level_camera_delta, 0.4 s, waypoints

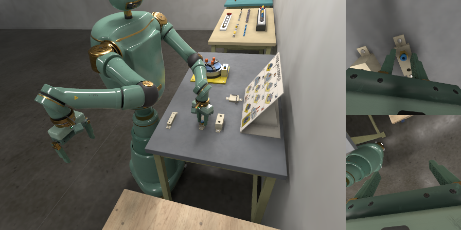R -383 531 514, 0 100 0, -44 0 -90, 110. L 85 776 879, -1 100 0, -67 0 74, 34. Base. Camera 805, -6 63 77, 100 10 0

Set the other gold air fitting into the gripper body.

R500500500 L500493501500500500466 B500500500
